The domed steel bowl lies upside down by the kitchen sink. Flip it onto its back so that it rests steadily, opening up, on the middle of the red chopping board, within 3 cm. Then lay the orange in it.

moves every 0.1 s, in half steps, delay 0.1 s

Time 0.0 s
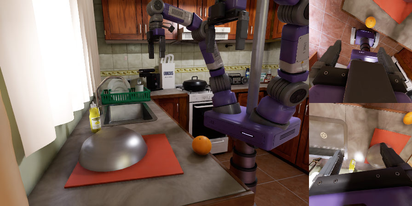C513 R502490466500600500550500413094e567455493 L552490379500600500450500586094e620457397

hold
R505506492500496500500 L500500498
R510518481500488500500 L502502494502498502500
R519532467500478500500 L505504488506498504500
R526542456500470500500 L505504482507498507500
R528548448500466502500 L506506480507496507500
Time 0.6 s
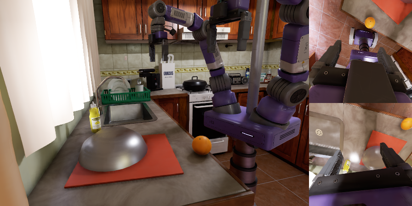C513 R505495461500600500560500420094e569454494 L552490378497600503449496586094e621457396

R530550446500466502500 L506506480507496507500
R530550448500466500500 L506504480505496506500
R530550448500466500500 L505504482505496506500
R528552446500466502500 L505506482507498507500
R528552446500464502500 L505506482507498507500
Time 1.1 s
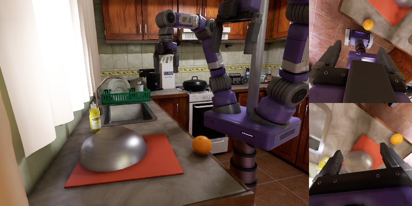C513 R513509446499600500583501444094e572453493 L554492372491599509446487583094e625457394

R530550446500464500500 L506504480508496505500
R530550448500466500500 L506504480508496505500
R528550448500466500500 L506506480507496507500
R528550448500466500500 L508506481507496507500
R528550448498466502500 L508504481507498507500
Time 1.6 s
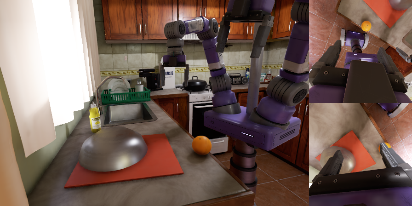C513 R521523431498600500597502475094e572454486 L556493367485598516445478580094e628457391

R528550446498466502500 L505504482507498507500
R530550448500466500500e503510458 L505504482505496506500
R530550448500466500500 L506504480505496506500
R530550446500466500500 L506504480507496507500
R528550448500464500500 L506506480507496507500
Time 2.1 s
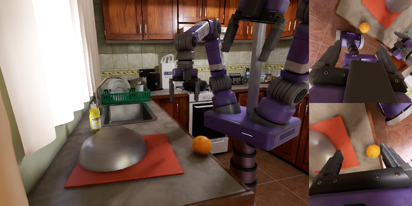C513 R529538416498600499600502508094e573457476 L557494362478595522444469577094e630458390

R528550448500464502500 L506506480507498507500
R528552448500466502500 L505504482508498505500
R530552446500466500500 L505504482508496505500
R528550446498466500500 L506506480507496507500
R526544452498470500500 L505504482505498506500
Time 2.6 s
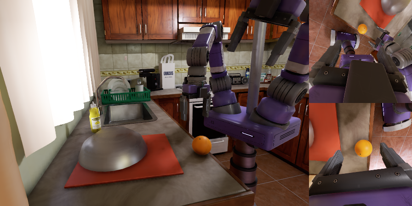C513 R538552402498600499591503541094e571462464 L559496356472592528444461573094e631459387

R521536462500476500500 L505502486506498504500
R514526475500482502500 L503502490504498502500
R509516485498488502500 L500502494502498502500
R507508493
hold
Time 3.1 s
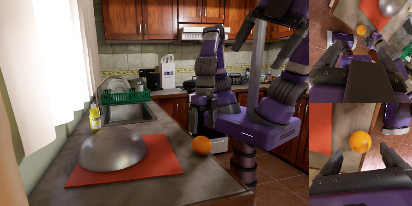C513 R542560394497600498582504557094e571467456 L560496353468590531444456570094e632459386

R500500498500500500500
hold
R500500500500500500497
R500510502
R498526502
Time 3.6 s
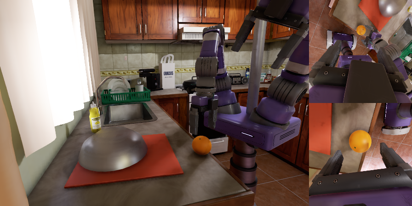C513 R542560393497600498582504557094e571468456 L560496353468590531444456570094e632459386

R498542502500500500496
R498552502
R498554502500500500497
R498550500
R498542500
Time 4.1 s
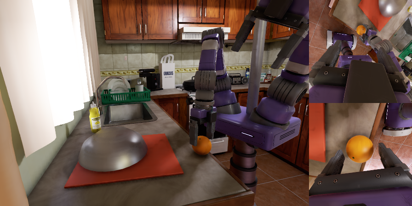C513 R542573394497600498582504557087e568471452 L560496353468590531444456570094e632459386

R500534500
R500524500
R500514500
R500506500
R500502500
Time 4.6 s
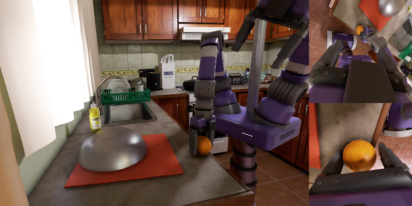C513 R541580394497600498582504557087e567475449 L560496353468590531444456570094e632459386

hold
hold
R500500500500500500497 L492510501502500502460
R500500500500500500496 L482520503504500502460
L470530504506498502460
R500500500500500500497 L459538505506496504460
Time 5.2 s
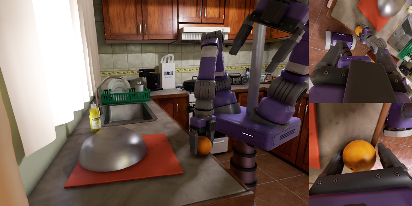C513 R542580394497600498582504557083e567475449 L557499354467589532444454569081e631460385

L457540505505496506468
R500500500500500500497 L459540505505498506500
L457540505505498506500
R500500500500500498497 L457540505507496507500
L457540505507496507500
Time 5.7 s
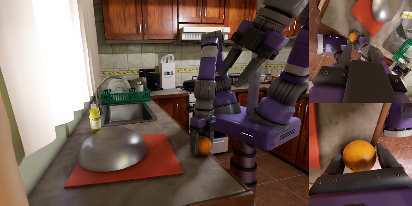C513 R542580394497600498582504557074e567475449 L545510355461585536445447564042e626463382

R500500500500500500497 L457540505506498504500
L457540507506498504500
R500500500500500500497 L459542505505496506500
L459542505505496506500
L459540505505496506500
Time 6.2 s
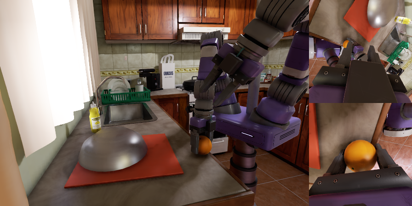C513 R542580394497600498582503557070e567475449 L533522356456580540446440559042e619467379

L457538505507496507500
R500500500500500500497 L457540505507498507500
R500500500500500500496 L457540505505498506500
R498498500500500502509 L457540505506496504500
R486482501498500504497 L457540505506496504500
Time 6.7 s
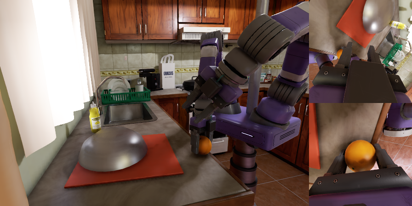C513 R542580394497600498582504557068e567475449 L521533358450575544448434554042e612474374

R472460500495500508496e511480515 L457540505505496506500
R458434499491500511509 L459540505507496507500
R448414498489500515500 L459538505507496507500
R438408501489500517500 L459540505505498506500
R432414502488500519500 L457540505505498506500
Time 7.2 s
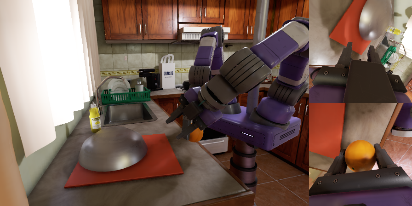C513 R531564394487599490581516556067e569469455 L510544359445569547450428548042e604483371

R421430504488500519500 L459540505505496506500
R409446507486500519500 L459540505505496506500
R399464510486500519500 L461540505506496504500
R395478511487500517500 L463540505508496505500
R393484513489500517500 L468538503507496507500
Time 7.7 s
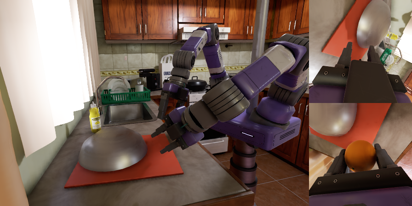C513 R506549396470593479576537553068e566465463 L499556361440563549452423542042e596494368

R393486513489500517500 L472538504505498506500
R393488511487500517500 L473536506505498506500
R393490513486500519500 L475534506506496504500
R395490513488500519500 L480532504504496504500
R397490510489500517500 L484530503504498504500
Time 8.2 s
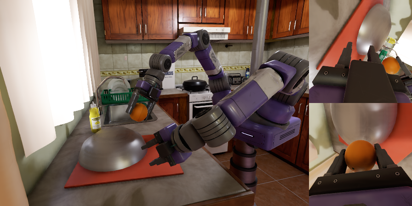C513 R476546399455584469569554548068e554470467 L491566362436557551455418536042e591506367

R399498504487500517500 L486526503504498504500
R406508496487500517500 L488524503504498502500
R423520486489500515500 L492522501
R442528479491500513500 L494522502502500502500
R462530477493500511500 L496518502
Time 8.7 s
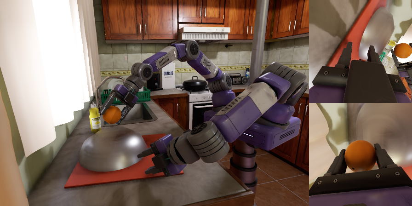C513 R451548399444573460559569542068e542482467 L488573363433554551457416533042e588514367

R477528482493500509500 L498518502
R489524489496500506500 L498514500
R494520496498500502500 L498518500
R496514496 L498520500
R496510496500500502500
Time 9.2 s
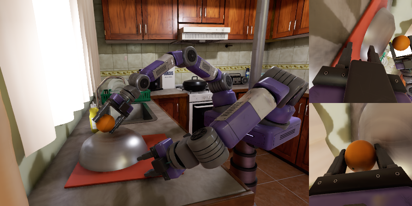C513 R446554396439567458555574539068e538490463 L487575363433553552458415533041e587517367

hold
L496520502500500498500
R496512498
hold
R498512498
R512512497500498498500
R532512497502494496500
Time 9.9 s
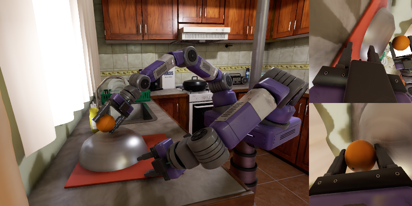C513 R446554396439566457554575538068e538490463 L487575363433552552459415532041e587517367

R560512497504488494500
R580512499506484495500
R595514498506482495500
R600514498508482495500
R602514498509482493500
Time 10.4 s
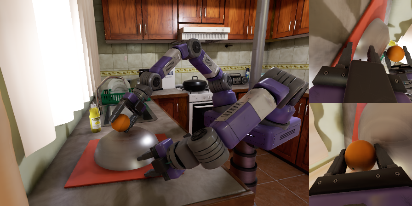C513 R464554395446569453551572546068e544479467 L487575363433553552459415532041e587517367

R603514496509480493500
R603514496507480493500
R602514498506480495500
R603516496508480495500
R605516495508482495500
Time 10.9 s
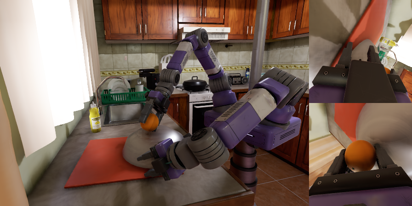C513 R492555395458574448545567559068e555467472 L487575363433553552459415532041e587517367

R605518497509482493500
R603518496509480493500
R593518498506482495500
R581518497504486494500
R556516499504490494500
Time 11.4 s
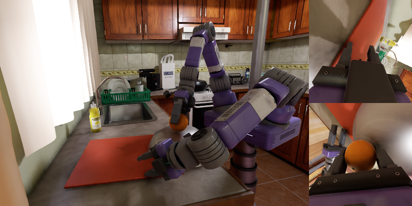C513 R520556394470579446537561570068e565461474 L487575363433553552459415532041e587518367

R534514499502492496500
R516512499
R506512498
hold
hold
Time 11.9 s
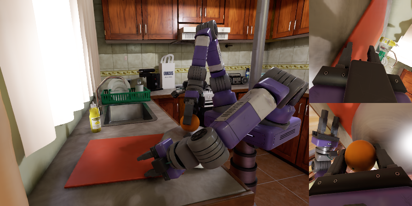C513 R528557394474580446533560573068e568459474 L487575363433553552459415532041e587517367

L504502500502498504500
L516480499503496510500
L542458497509494519500
L566446499510492527500
L584462507510492527500
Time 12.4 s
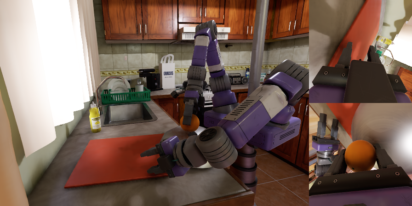C513 R528557393475581446534559573068e568459475 L492570363427545552465411528042e595511362

L591480513510494525500
L593492518508494523500
L595496518508494523500e599504468
L597496518508496523500
L597496518508496523500
